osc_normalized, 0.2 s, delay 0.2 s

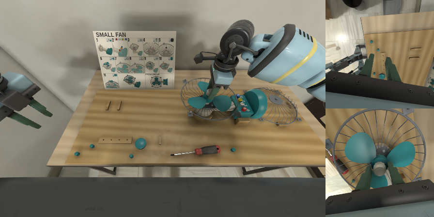R 536 -199 162, 0 0 -100, 99 -13 0, 41. L 370 353 226, 0 0 -100, 96 -29 0, 29. Base. Head 0 55. Camera 201 0 517, 58 0 -82, 0 -100 0

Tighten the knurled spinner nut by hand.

[0.001, -0.001, 0.003, 0.004, 0.008, 0.703, 0.26, 0.000, 0.000, 0.000, 0.000, 0.000, 0.000, 0.46, 0.000, 0.000, 0.000, 0.000, 0.000]
